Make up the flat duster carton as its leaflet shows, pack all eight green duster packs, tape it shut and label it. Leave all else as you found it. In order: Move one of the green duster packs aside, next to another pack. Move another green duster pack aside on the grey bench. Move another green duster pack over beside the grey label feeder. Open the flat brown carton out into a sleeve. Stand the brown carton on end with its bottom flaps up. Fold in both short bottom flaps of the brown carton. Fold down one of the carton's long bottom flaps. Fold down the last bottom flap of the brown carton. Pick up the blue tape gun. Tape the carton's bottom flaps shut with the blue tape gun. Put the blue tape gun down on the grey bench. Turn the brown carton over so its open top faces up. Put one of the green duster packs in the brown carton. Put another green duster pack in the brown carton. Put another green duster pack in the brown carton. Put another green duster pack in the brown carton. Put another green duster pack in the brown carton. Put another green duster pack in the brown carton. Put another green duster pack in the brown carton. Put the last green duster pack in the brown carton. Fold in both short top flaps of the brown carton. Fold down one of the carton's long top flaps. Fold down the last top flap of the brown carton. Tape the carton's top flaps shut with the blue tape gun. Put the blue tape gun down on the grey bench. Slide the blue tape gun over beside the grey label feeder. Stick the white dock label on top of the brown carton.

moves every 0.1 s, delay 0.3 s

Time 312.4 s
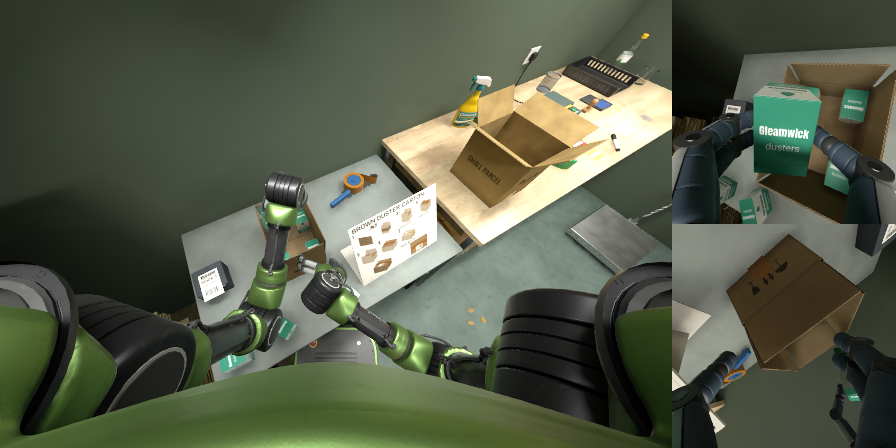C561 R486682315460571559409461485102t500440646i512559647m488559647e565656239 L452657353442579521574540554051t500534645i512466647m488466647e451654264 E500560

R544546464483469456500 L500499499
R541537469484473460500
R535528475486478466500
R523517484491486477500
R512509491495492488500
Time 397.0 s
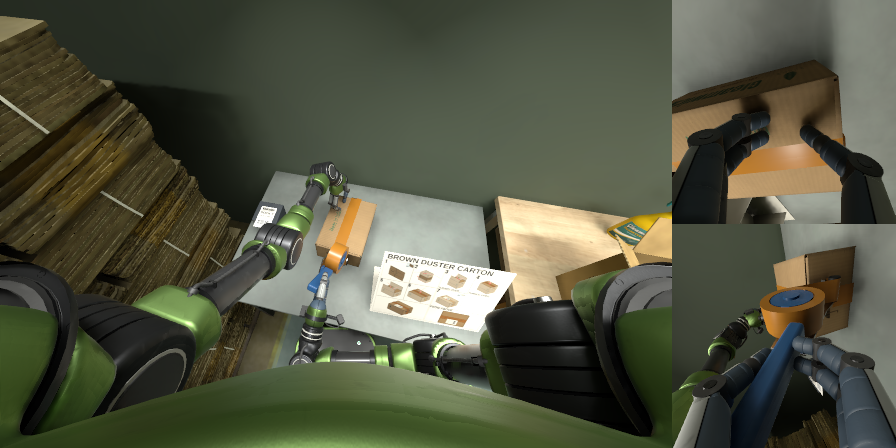C561 R491682302516530594484595472018t500481646i512517645m488516645e561657245 L506706394510599487563504578031t500525646i512477646m488477647e465630308 E500560

R506488515493500503500t500528485m500486497
R505489514493499502500 Lt500507502
R504491511496499501500
Lt500506502
hold
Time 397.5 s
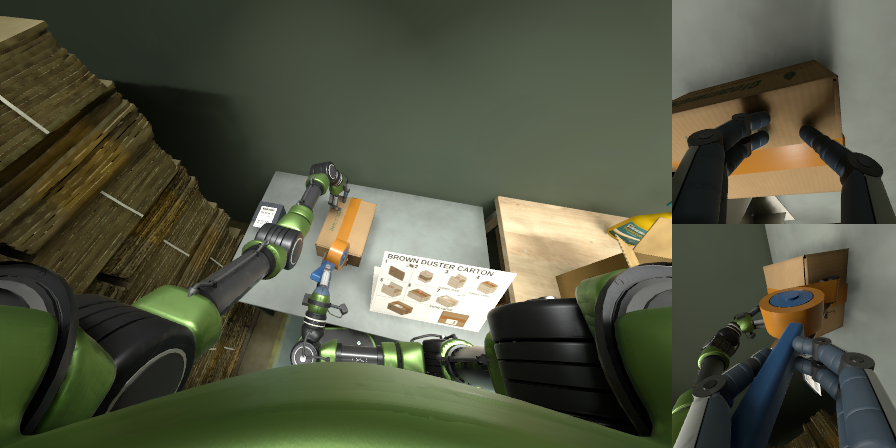C561 R493677307514543589479589460018t500481646i512517645m488516645e566656244 L506706394510599487563504578030t500525646i512477646m488477647e465630308 E500560

hold
hold
R503496491500496502500
R506491482497492505500
R508484478493489507500
R508477482489489508500
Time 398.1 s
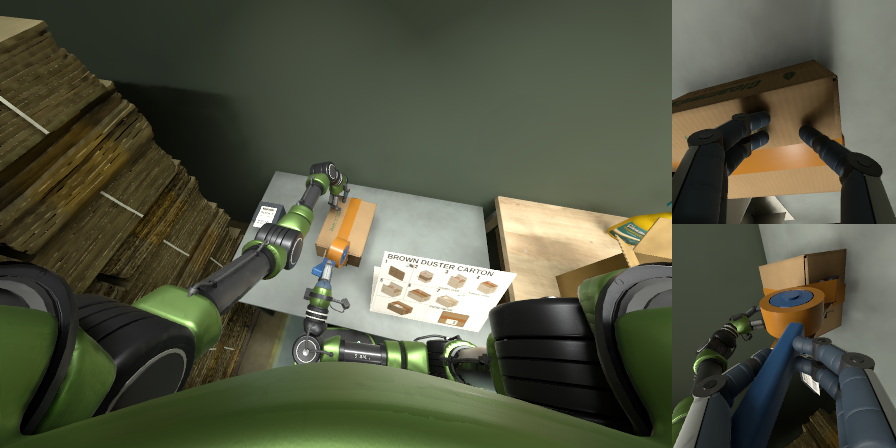C561 R493676309513547587479587456018t500481646i512518646m488516645e568656243 L506706394510599487563504578030t500524646i512477646m488477647e464630308 E500560

R506468494485492508500t500525485i500481494m500483494
R503459506481495507500
R501452514479497506500
R500450520479498506500
R503452527480498506500t500523487i500479492m500481493
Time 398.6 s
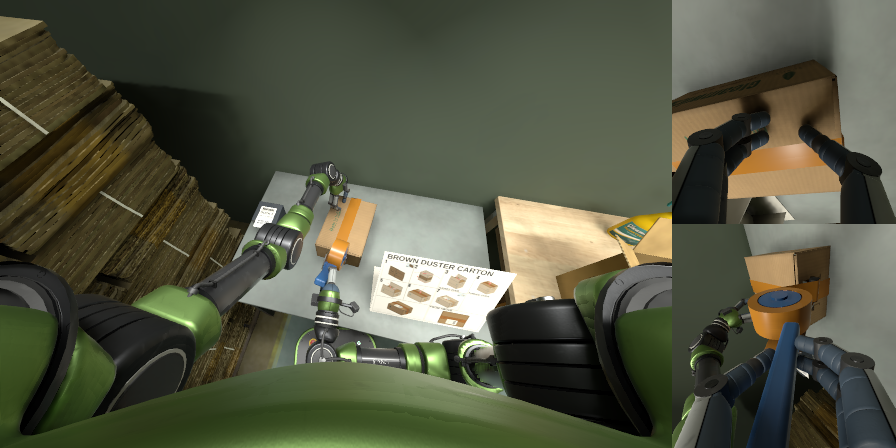C561 R495670302498558581477579443017t500485644i512520647m488518647e578654243 L506706394509599487563504578029t500524646i512477646m488477647e464630308 E500560

R506455536481497506500
R509458544482497506500
R510461548482497506500
R512466550484498505500
R513473551486498504500
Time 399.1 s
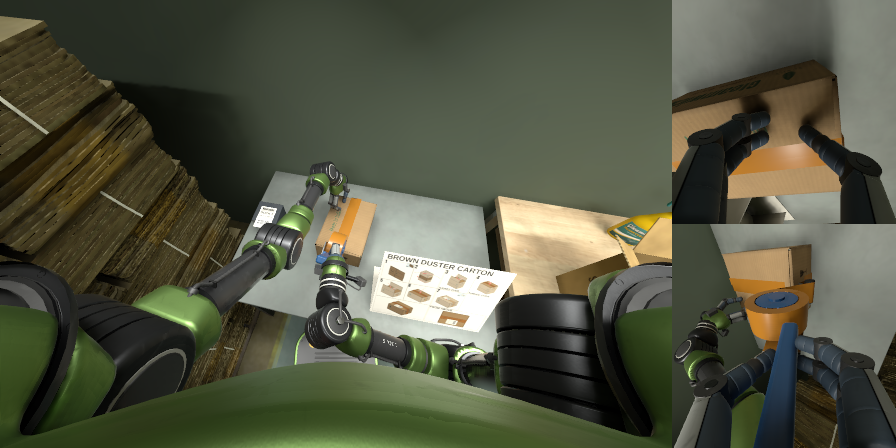C561 R496653310490580560473556421016t500486643i512520647m488518647e571655239 L506706394510599487563504578029t500524646i512477646m488477647e464630308 E500560

R515482550490498503500t500522488i500478492
R517490550493499502500 Lt500507501
R518497549495499502500
R518499547
R513500534498500501500
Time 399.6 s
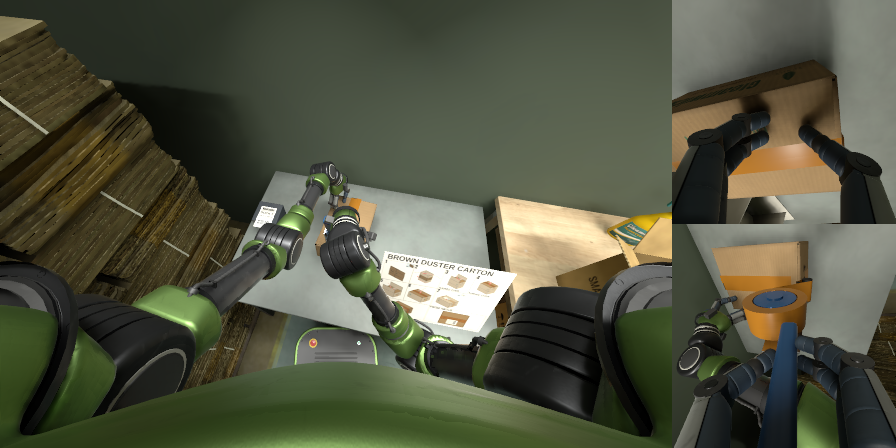C561 R501642329483590539473534410016t500486643i512520647m488518647e551656248 L506706394510599487563504578029t500524646i512477646m488477647e465630307 E500560

hold
R503499507 Lt500507502
Lt500507503
Rt500521489m500480492
hold
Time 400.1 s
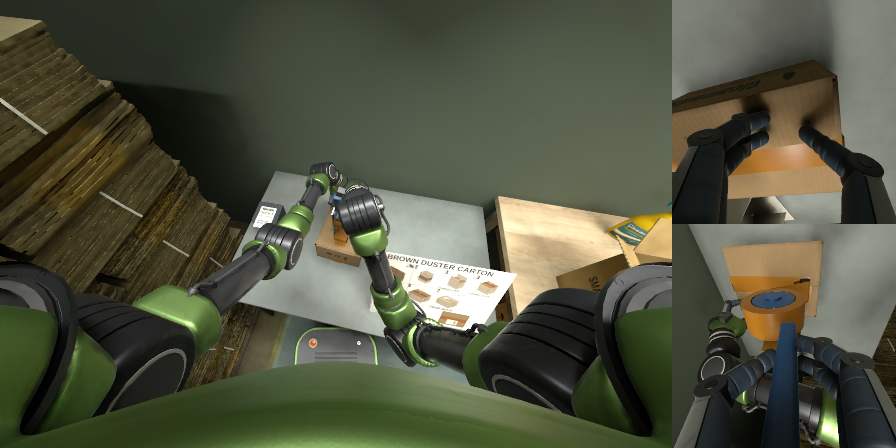C561 R506641345480592534473528408016t500486643i512520647m488518647e546655258 L506706393509599486563505578030t500524645i512477646m488477647e464630307 E500560

hold
hold
R500499500500500500500
R499500500
hold
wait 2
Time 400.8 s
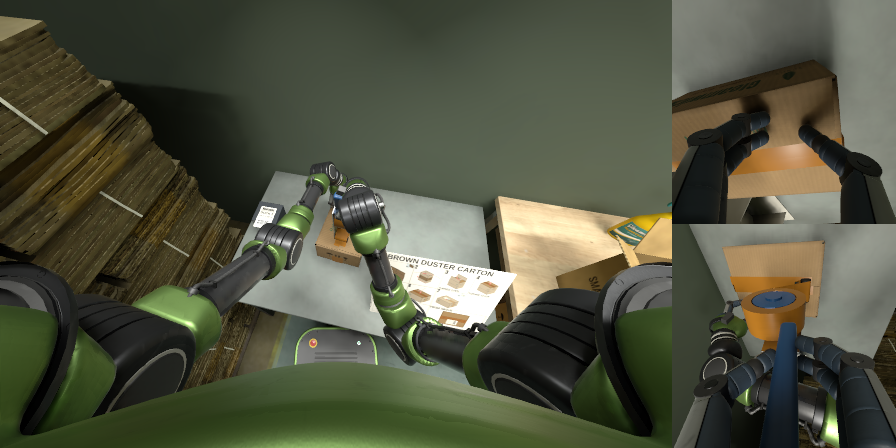C561 R506642345481592534473528408016t500486643i512520647m488518647e546655258 L506706394510599487563504578029t500524646i512477646m488477647e464630307 E500560

hold
R499508496505500499500t500518492i500480493m500482493
R498518492509500499500t500516493i500481493m500483494
R497526489512500498500t500514494i500482494m500484494
R497527488512499498500t500514494i500483494m500485495
R497524491507499499500t500514494i500484494m500486495
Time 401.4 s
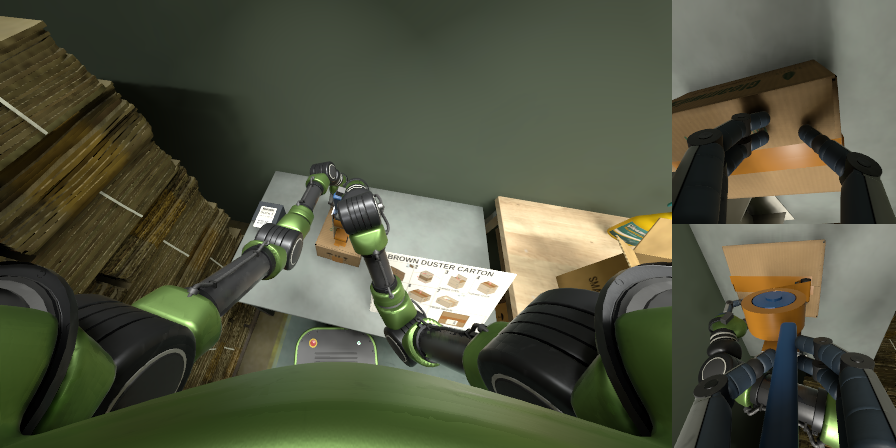C561 R506643345481592535473529408016t500485643i512520647m488518647e546655258 L506706394510599487563504578029t500524645i512477646m488477647e464630307 E500560

R499520495502499499500i500485495m500487496
R499512499498501496500t500513494i500486495
R498507500496503491500m500489496
R497506501495505487500
R497506501495505486500i500489497m500491497
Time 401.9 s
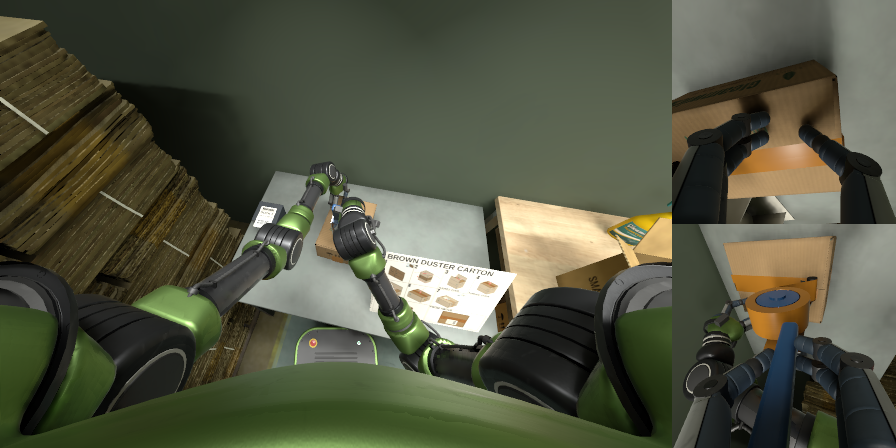C561 R505652342482588544474539412017t500483644i512519647m488517647e555657245 L506706394509599487563504578030t500524646i512477646m488477647e464630308 E500560

R498506501495506485500t500515495m500492498
R498506501495506485500
R498506501495507484500
R498505501495506485500
R499505500496505488500
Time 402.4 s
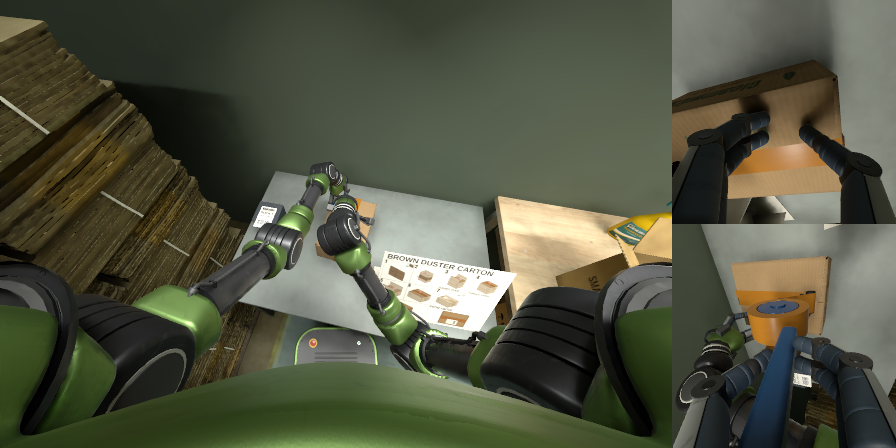C561 R505652343499591540474539411017t500482644i512518647m488516646e550656251 L506706394510599487563504578030t500525646i512477646m488477647e465630308 E500560

Lt500506501
R501505500
hold
hold
R501503491498499502500t500516494i500486495m500489497 Lt500505502
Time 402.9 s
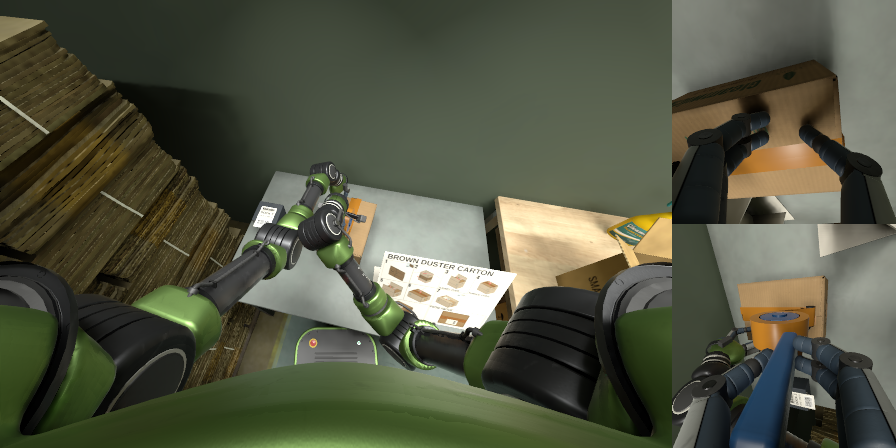C561 R504652343514592536474539411017t500483644i512518647m488516646e543655257 L506706394510599487563504578030t500525646i512477646m488477647e465630308 E500560

R499501482497498505500t500522490i500481493m500484495
R496502475496498506500t500523489i500481492m500483494
R493504472495498504500
R492507472495499502500t500521490i500480491m500481492
R492509473495500501500
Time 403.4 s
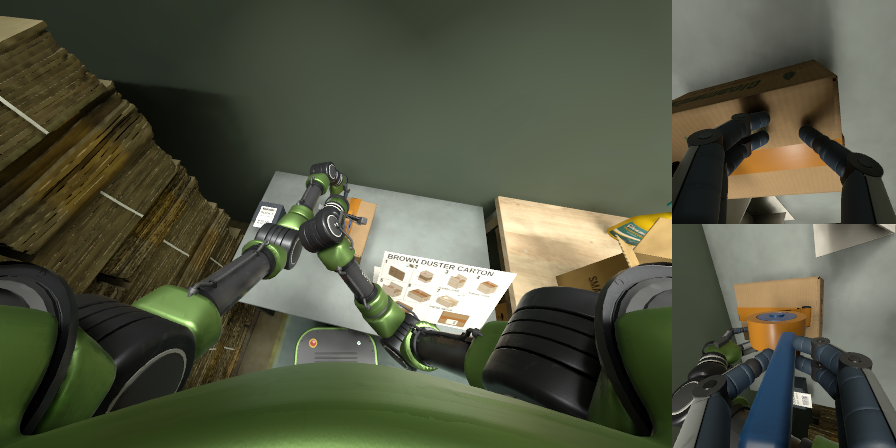C561 R504652340512593535474536411016t500484644i512518647m488517646e544655256 L506706394510599487563504578030t500524645i512477646m488477647e465630308 E500560

R492511475496500500500t500519492i500479491
R492512476496500500500
R493511477496500500500t500517494i500478490m500479491
R492509477 Lt500505502
R493509477498500500500
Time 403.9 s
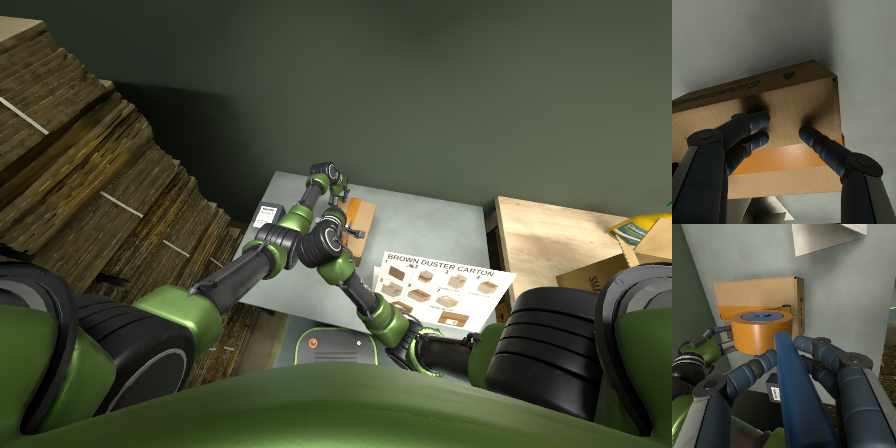C561 R501655329509595530474532409014t500487642i512518647m488518647e546656252 L506706394510599487563504578030t500524645i512477646m488477647e465630308 E500560

R492510477502500499500
R492512478509500497500
R492513478515500495500
R492514479519500494500
R492513480521500494500
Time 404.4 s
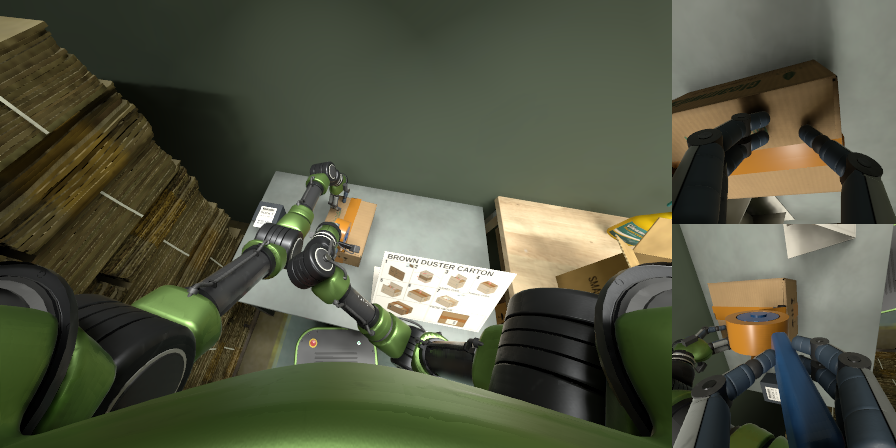C561 R498656321511593534475536410014t500486642i512517647m488517647e549656249 L506706394510599487563504578030t500524645i512477646m488477647e465630308 E500560

R493514481523500493500 Lt500505502
R493516482525500492500t500516494i500485494m500478490
R492517481526499492500
R492517480526499492500
R491517480526499492500t500515494i500489495m500480491
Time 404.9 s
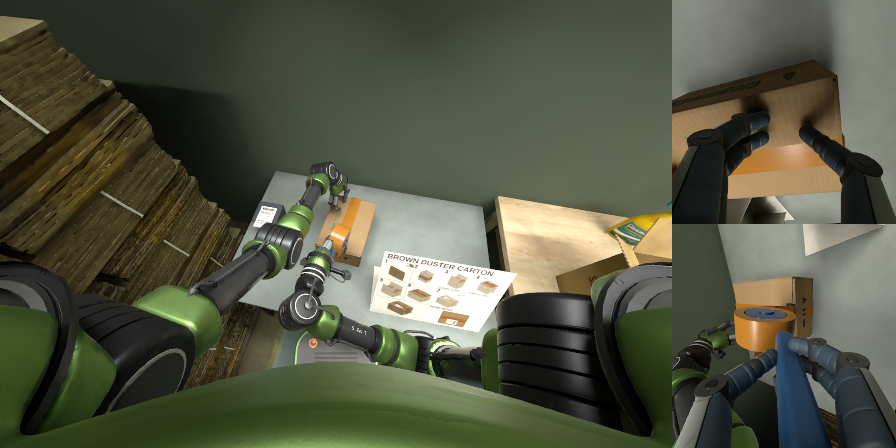C561 R495660314518581556479558422011t500487643i512513645m488518647e557657244 L506706394510599487563504578030t500525646i512477646m488477647e465630308 E500560

R492517481525499493500t500513495i500492497m500483493
R494512486518499495500t500515493i500491496m500481492
Rt500518491i500490495m500480491
Rt500520491i500489495m500479491
hold
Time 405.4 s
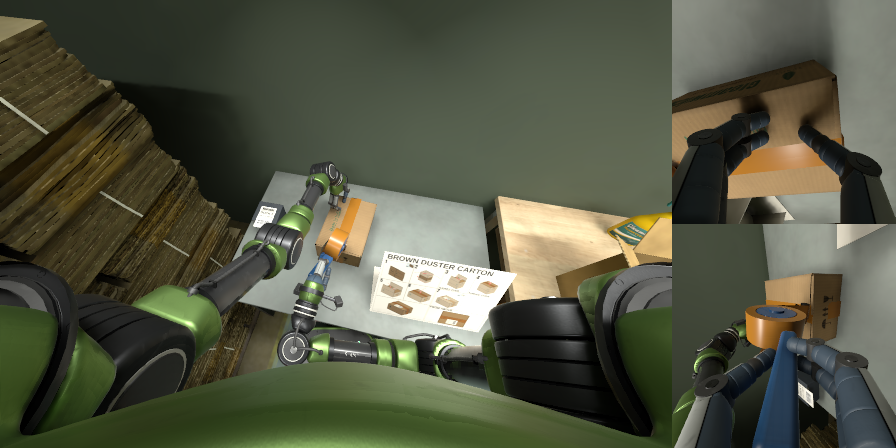C561 R492667306526552581488585449012t500485644i512512645m488517646e561656244 L506706394510599487563504578029t500524646i512477646m488477647e464630308 E500560

hold
hold
R499498492498496497500
R498497485496491495500
R498499480495489494500
R498503481495489495500
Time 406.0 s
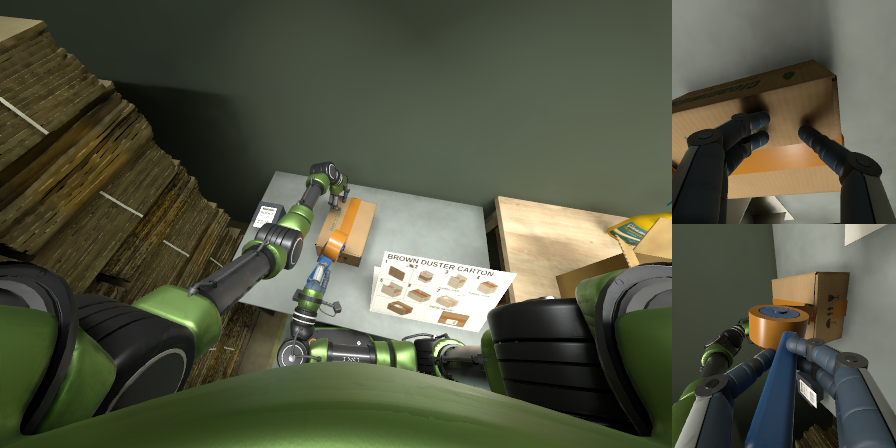C561 R491668305526547584490588454012t500485644i512511644m488517646e561656244 L506706394510599487563504578029t500524646i512477646m488477647e464630308 E500560

R498510485497493496500
R498515490500496497500t500521490i500491497m500478491
R498514494 Lt500506502
hold
hold
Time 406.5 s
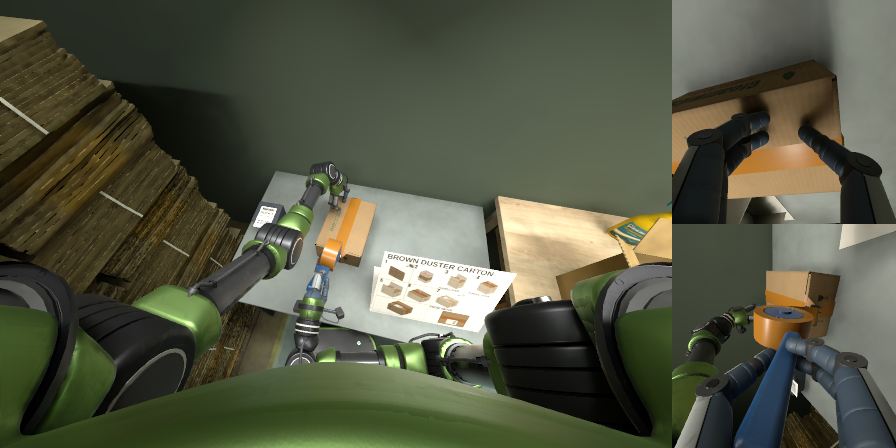C561 R490669298519552584501585447012t500485645i512511644m488517646e565656245 L506706394510599487563504578029t500524646i512477646m488477647e464630308 E500560

hold
hold
R501499502505500499500
R502498504510499497500
R503497505513499495500 Lt500507502
R503497505514499495500
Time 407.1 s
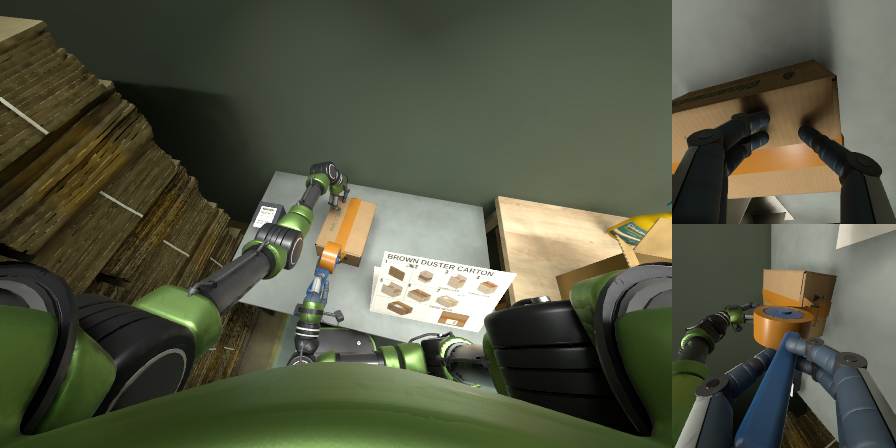C561 R490673297519551584503585448011t500485645i512510644m488517646e566656245 L506706394510599487563504578029t500524646i512477646m488477647e464630308 E500560

R502498504511499496500
Ri500492497m500479491
hold
hold
hold
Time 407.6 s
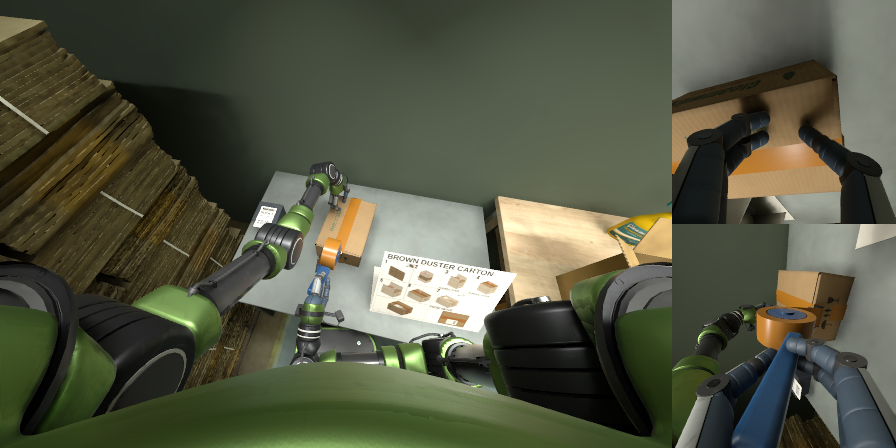C561 R490672299520540590507591458011t500486644i512511645m488519646e566656245 L506706394510599487563504578030t500524646i512477646m488477647e464630308 E500560

R502503502506500499500 Lt500505502
R502507502507500499500
R502512502
R501516502506500499500
R501519502t500517491i500489496m500476492
R501520502
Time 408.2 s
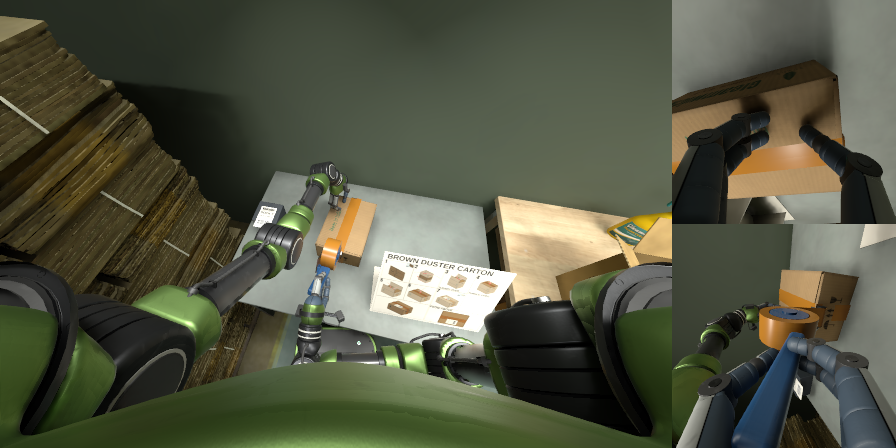C561 R491672299519537591508592461011t500488644i512512645m488520645e566656245 L506706394510599487563504578030t500525646i512477646m488477647e465630308 E500560

R502520503
R502518503504500499500
R503510507501500499500 Lt500505501
R504501511498500500500
R506494514496501501500 Lt500504501
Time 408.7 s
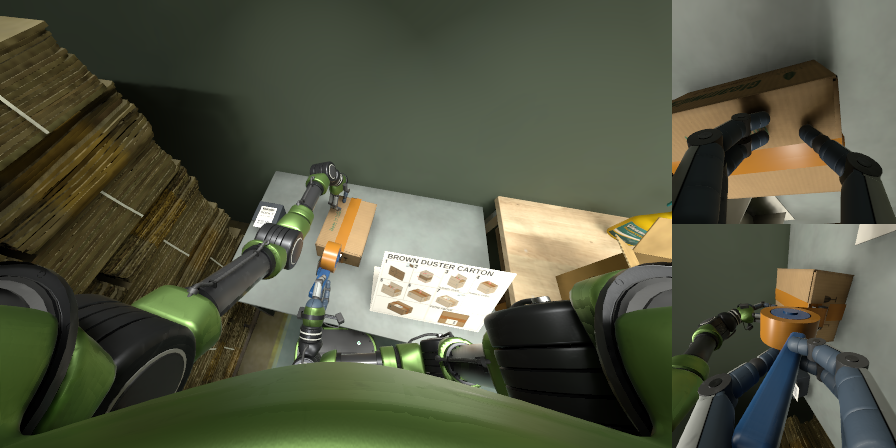C561 R491679299519536591508592462011t500488644i512512645m488521645e565656245 L506706394510599487563504578030t500525646i512477646m488477647e465630308 E500560

R506490515495501502500
R506489516494501502500 Lt500504502
R506488516494500502500
R506488516494500502500
R506488515494500502500
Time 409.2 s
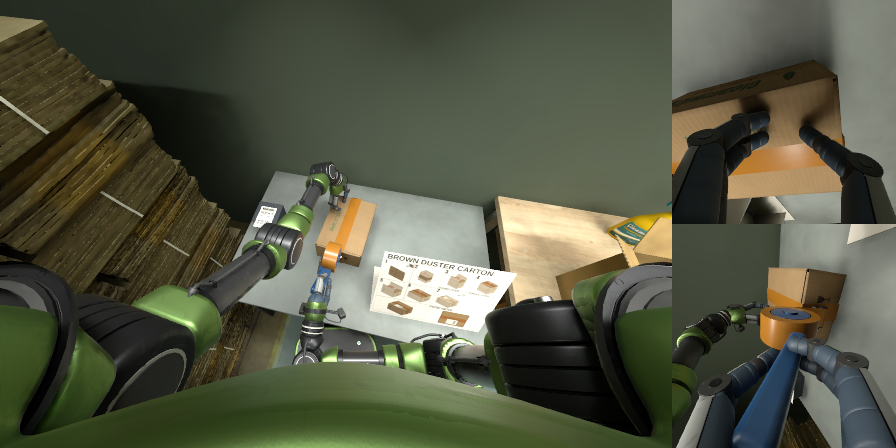C561 R491681302518542589506590456011t500488644i512512645m488521645e567656244 L506706394510599487563504578030t500525645i512477646m488477647e465630308 E500560

R506488515493501502500
R506488514494501502500m500474491
R504491510496500502500
hold
hold
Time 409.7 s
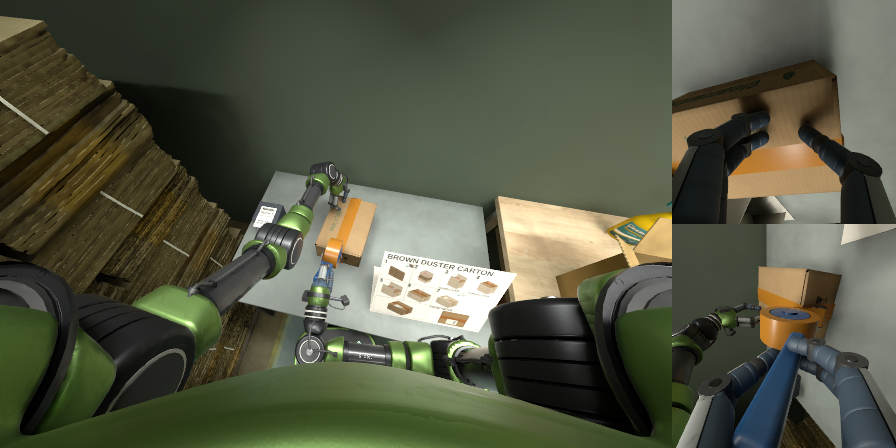C561 R494677308517556581502582443011t500488644i512512645m488521645e570655243 L506706394510599487563504578029t500524645i512477646m488477647e464630308 E500560

hold
hold
R497500490502501499500 L498500496t500505502
R494501480501502499500 L498491496
R491501472500502500500i500491497m500472490 L499483496
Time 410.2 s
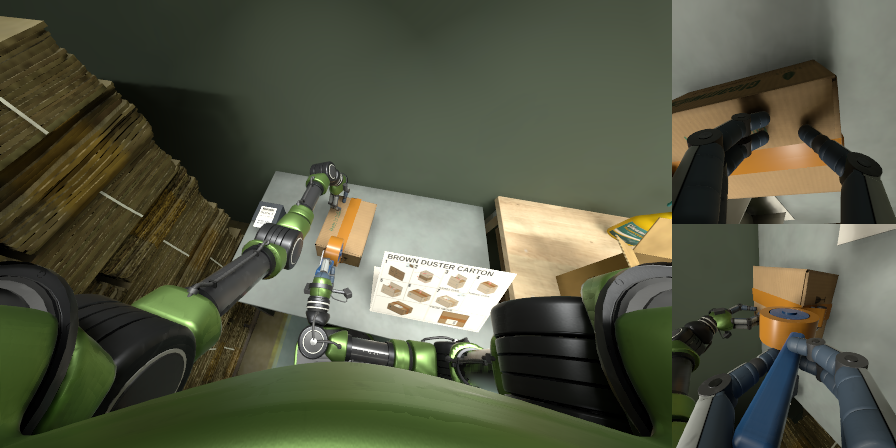C561 R494675310515561578500579439011t500488644i512512645m488521645e571655242 L506706394510599487563504578029t500524645i512477646m488477647e464630308 E500560

R490499469499502501500 L499472499499501500500
R492492473497502501500 L496449508499506498500t500498499
R495485481495502501500 L492425519499511496500t500496498
R497475490494501502500 L488405529500514495500
R500469498493501502500 L484395534502515494500
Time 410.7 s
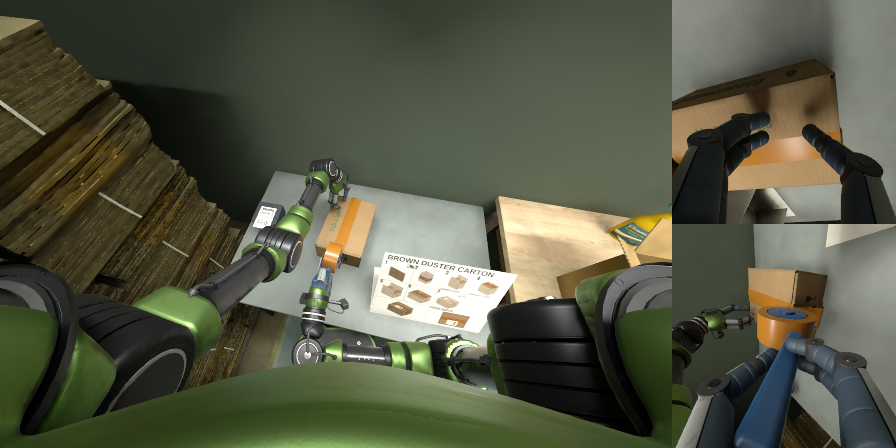C561 R492675301516562577499578438011t500487644i512511645m488519645e569656242 L505701392509599485563506577034t500528647i512477646m488477647e464631305 E500560

R501464502493500502500 L482390535505514495500
R501463503492500502500 L481387535508513495500
R501462503493500503500 L480386533511510497500
R501463502493500503500 L479386531513507497500
R501472501 L478386531515503498500
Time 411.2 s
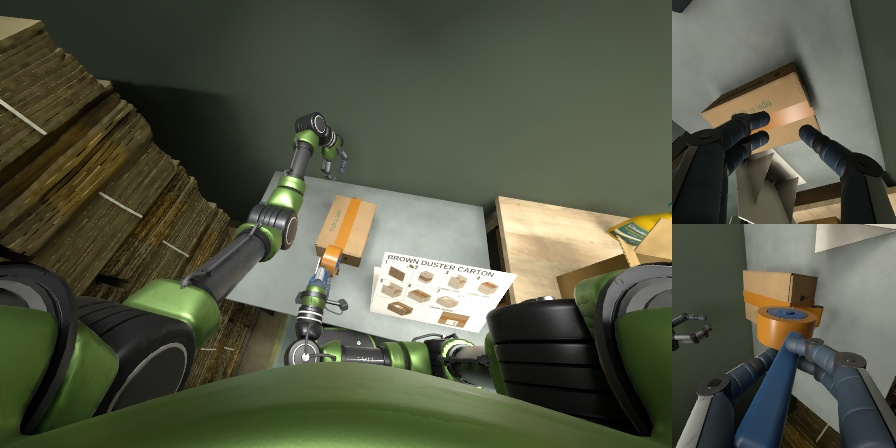C561 R491665299516570570496571430011t500487644i512511645m488519645e566656243 L500664404513598486576499565030t500524645i512477646m488477647e462621315 E500560

R497485502495500501500 L478387531517500498500
R480501509484499502500 L479387532519496498500
R459512518471498505500 L480387532521493497500
R444517525462498507500 L481388532522489496500
R438517529460498508500t500519490i500493498m500475490 L480388532524486494500
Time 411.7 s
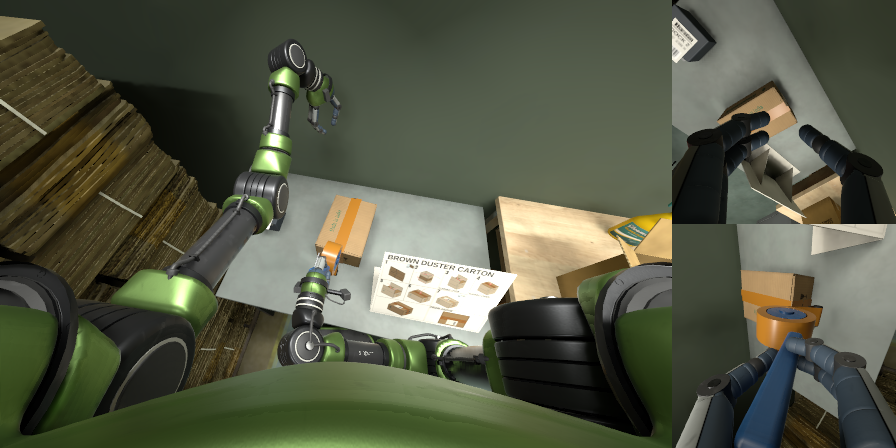C561 R491655300513577562494564423011t500487644i512510645m488519646e562656243 L492619418516599504580485558030t500524645i512477646m488477647e458605327 E500560

R439516532462500508500 L480389532525484492500
R442515533466502508500 L481388531527482490500
R446514533471506507500 L481388529529481488500
R450513533475510507500 L482390527529481487500
R454511532481515506500 L483400522527483488500
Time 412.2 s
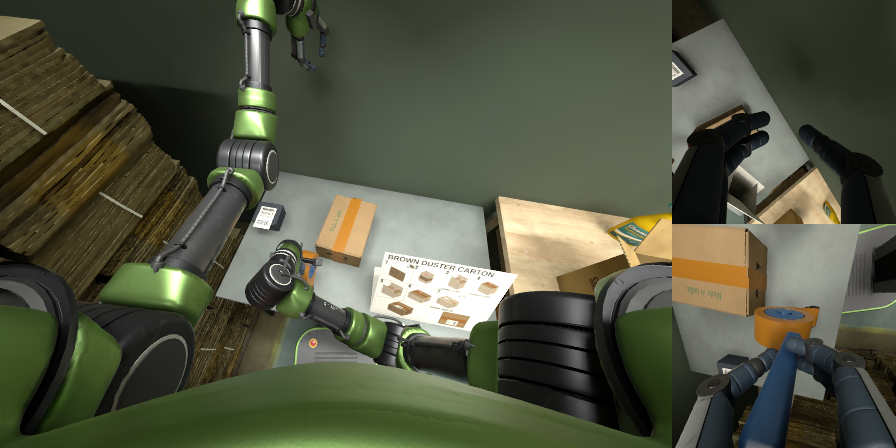C561 R473663308506597523492524403011t500487644i512510645m488518646e538655250 L486580431519593533570464562030t500524645i512477646m488477647e456588334 E500560

R456510532485520505500i500493497m500474489 L486416516524486490500
R459509531488525505500 L491445509516491493500
R461508531489530505500 L496470504510495496500
R465507530489535506500
R468506529488539508500 L501496499
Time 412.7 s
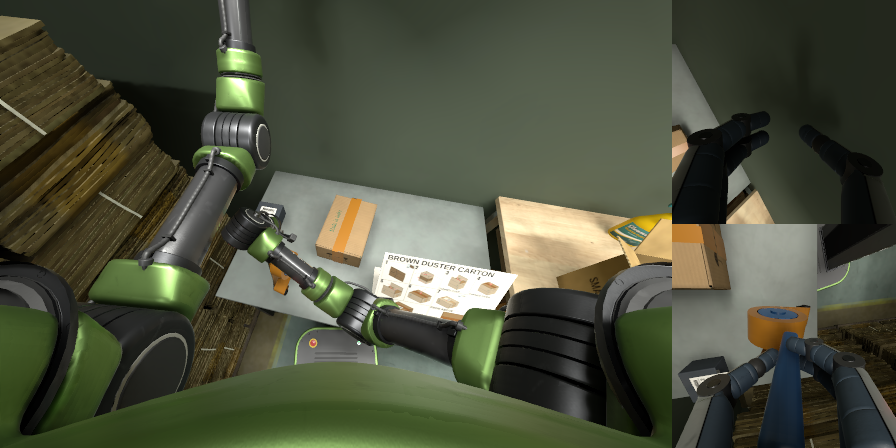C561 R450669322497599488474487404010t500488643i512511646m488519646e517645267 L478536443520569570545431556030t500524645i512477646m488477647e454575336 E500560

R471504527488543510500t500517492m500473488
R474503525488546512500
R476502523489549514500
R479501521490552515500
R480500518492554516500
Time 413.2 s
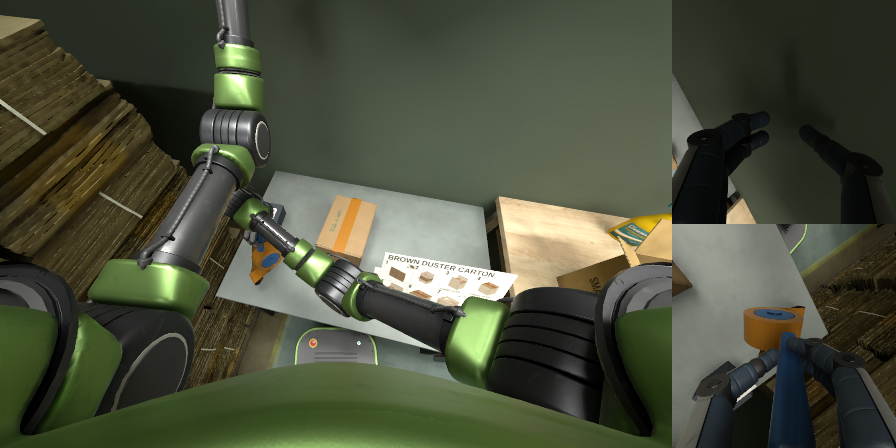C561 R436673333479595477434469431010t500488643i512511646m488519647e505632280 L477532444519564574542426553030t500524645i512477646m488477647e454573336 E500560

R482500516494556517500
R483500511497557518500t500516492m500472486
R484499508499557517500
R485498504499557510500
R485496502496556502500
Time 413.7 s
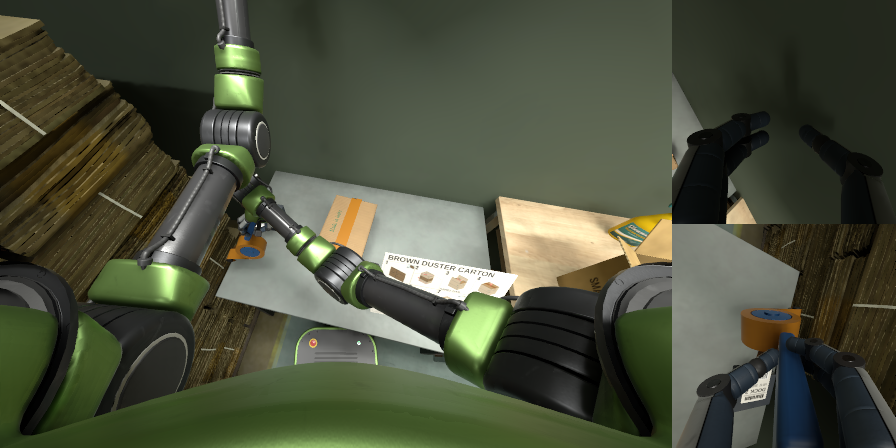C561 R426674341448585493415447492009t500488643i512511646m488519647e505628287 L477532444519564574542426553030t500524645i512477646m488477647e454574336 E500560

R484495498492554494500
R485495496487552490500
R486495491483550489500
R488495488480548490500t500515494
R490494483478545493500
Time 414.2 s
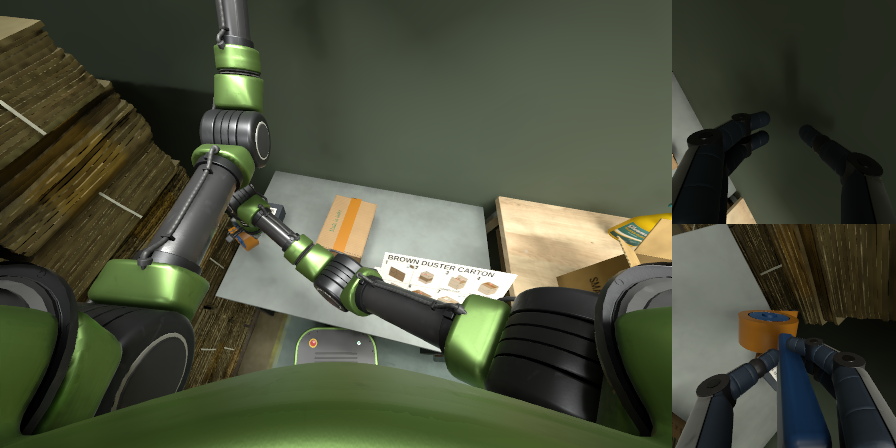C561 R419673344452582531437444553009t500488643i512511646m488519647e504630283 L477531444519564574542426553030t500524645i512477646m488477647e454574336 E500560

R491494478477543496500
R492494473477541499500
R493495468477540502500
R493496463477539505500
R494497460479536507500
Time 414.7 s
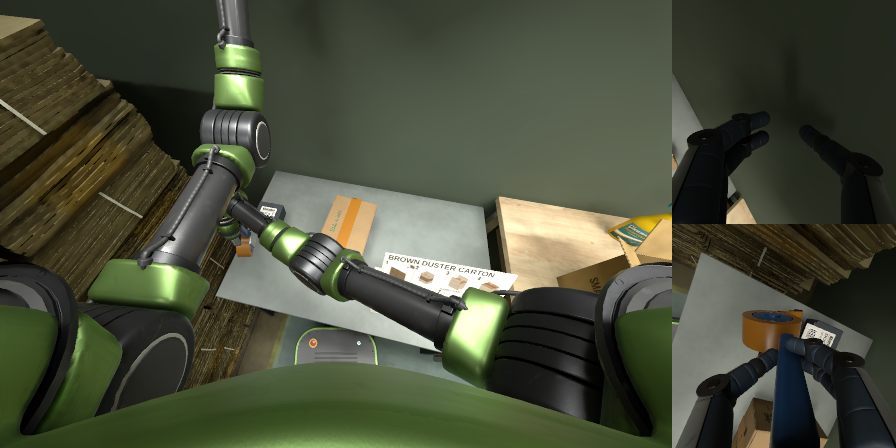C561 R415673339481595526480470593010t500488643i512510646m488519647e492614289 L477532444519564574542426553030t500524645i512477646m488477647e455573336 E500560

R497497468484526506500
hold
R501497491
hold
hold
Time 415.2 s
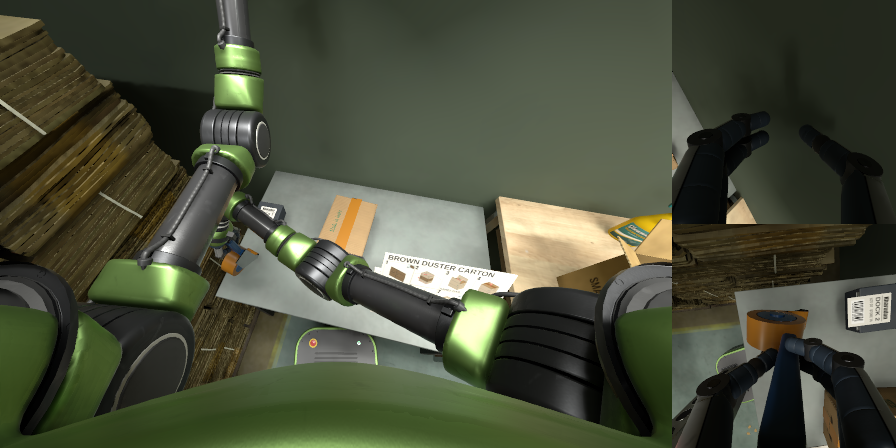C561 R412672326484598507526497596010t500487644i512510645m488518646e495619287 L477532444519564574542426553030t500524645i512477646m488477647e454573336 E500560

R501498498500500501500
hold
hold
hold
hold
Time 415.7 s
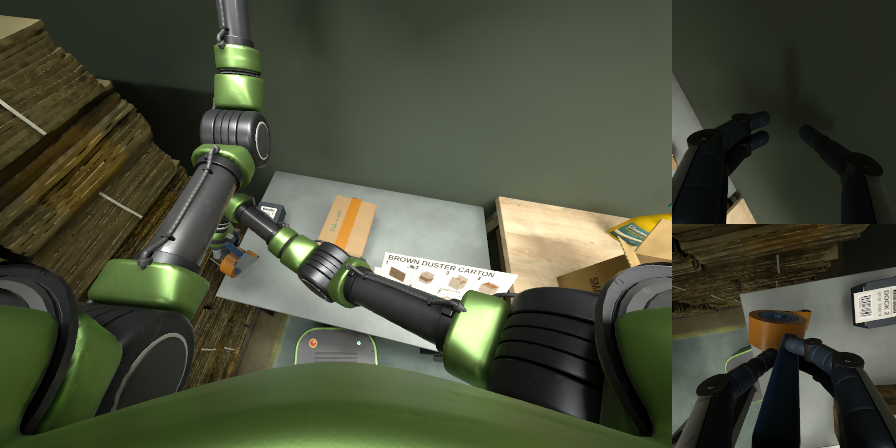C561 R412672324483598506529500596010t500487644i512509645m488518646e496621286 L477532444519564574542426553030t500524645i512477646m488477647e454573336 E500560

R502497499 L502499498
R502497498 L503499497
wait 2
R502497498
hold
Rt500517492i500495498m500473486
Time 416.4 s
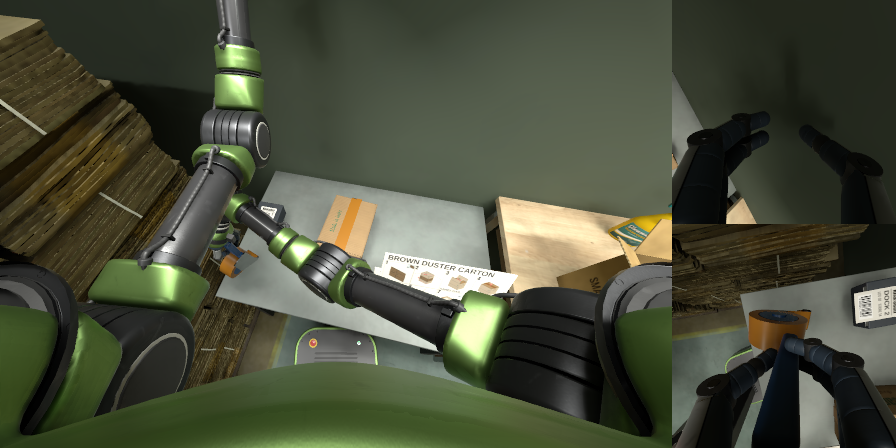C561 R412672324482598506529500596010t500487644i512509645m488518646e497621286 L477532444519564574542426553030t500524645i512477646m488477647e455574336 E500560

hold
R502502499500500501500
R503512499500500502500
R504522498501500504500
R506529497502500506500
R512529495503500509500
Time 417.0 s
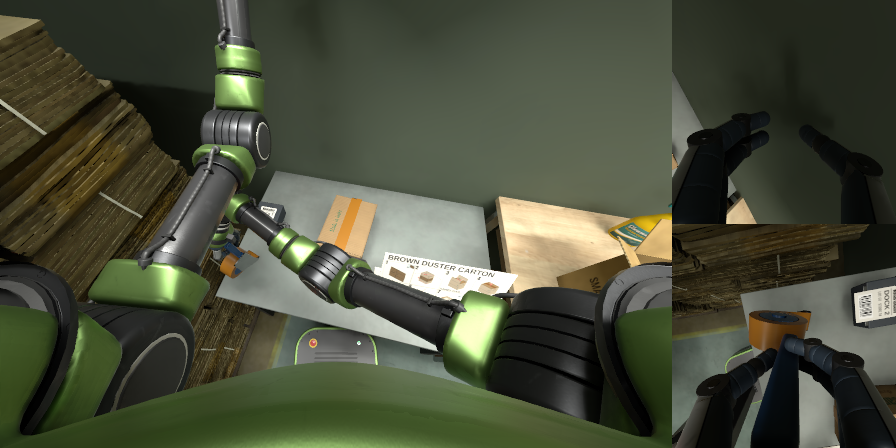C561 R412672324482598506529500596010t500486644i512509645m488518646e497621286 L478532444519564574542426553030t500524645i512477646m488477647e455574336 E500560

R523522492504500513500
R535516489505500518500
R544512486506500521500
R548511485507500523500
R548512484507500523500
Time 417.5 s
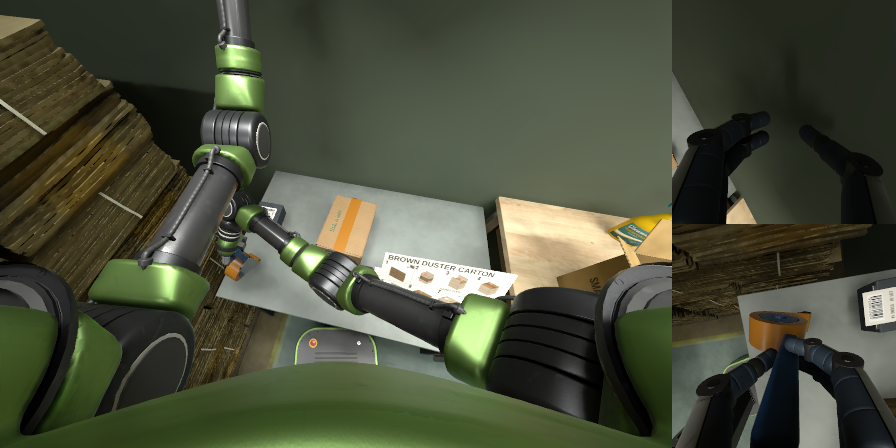C561 R414681323476597507529500596010t500486644i512509645m488518646e503629283 L478532444519564574542426553030t500524645i512477646m488477647e455574336 E500560

R547515485507500523500
R545519485507500522500 L500499498
R543522486506500522500
R541526486506500521500
R540528487506500519500
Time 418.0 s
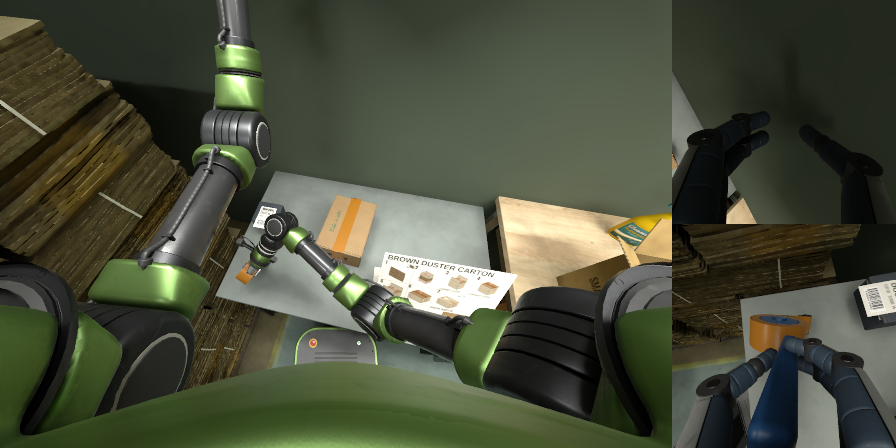C561 R429687319450585515529500596010t500486644i512509645m488518646e528649268 L477531444519564574542426553030t500524645i512477646m488477647e454574336 E500560

R538531488505500517500
R536533488504500514500
R533535489503501511500t500518492i500497499
R529535490502501508500
R524532492501501505500
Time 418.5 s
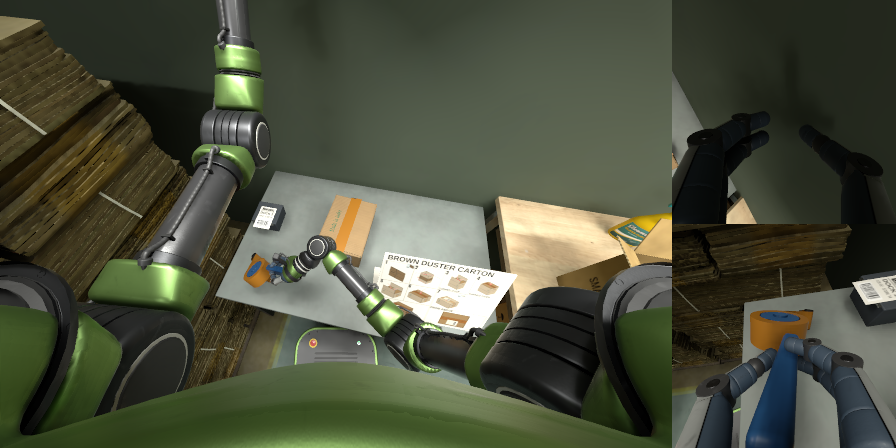C561 R446697314427565522529500596010t500486644i512509645m488518646e548656252 L477532444519564574542426553030t500524645i512477646m488477647e454574337 E500560

R520529493
R517527494500500501500
R515527495
R513527495t500519491i500500501m500473486
R512527495
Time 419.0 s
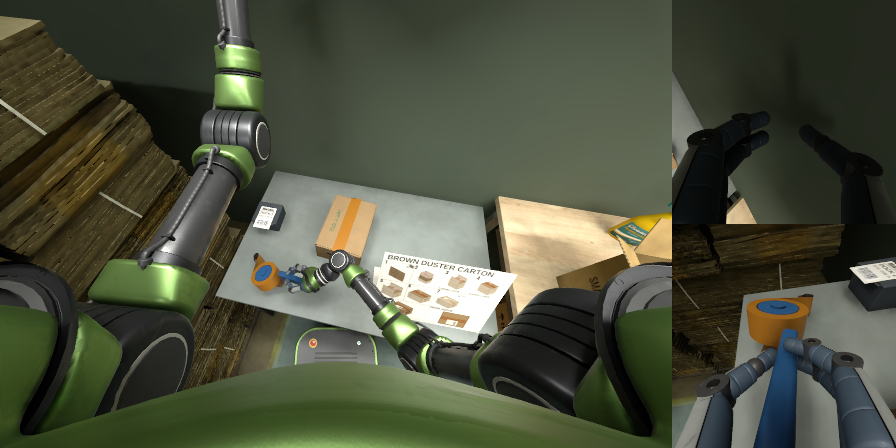C561 R456709311420555524529500596010t500486644i512508644m488518646e554657245 L477531444519564574542426553030t500524645i512477646m488477647e454574337 E500560

R511525496
R509524497
R507522497
R506521497
R506520497i500503502
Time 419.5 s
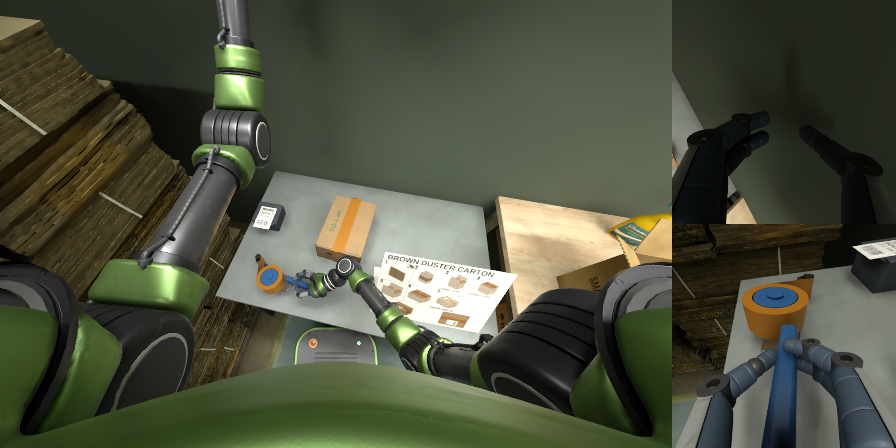C561 R462721309419554524529500596009t500486644i512507644m488518646e554657245 L477531444519564574542426553030t500524645i512477646m488477647e454574337 E500560

R505518498
hold
R502506499
Ri500505503m500472485
hold
